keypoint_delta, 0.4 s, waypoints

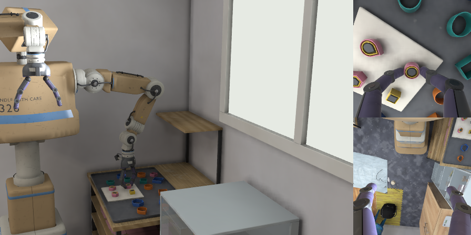R -487 268 1426, 0 100 0, 90 0 43, 126, tips 0 -74 146, 0 74 147. L -226 751 1884, 0 100 0, 57 0 82, 26, tips 0 21 145, 0 -22 146. Base. Camera 781, 0 21 98, 100 -1 0

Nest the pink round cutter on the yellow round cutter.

R500500500500500500500500500 L500498500511501517489501484t500511500i500489500 B500500500
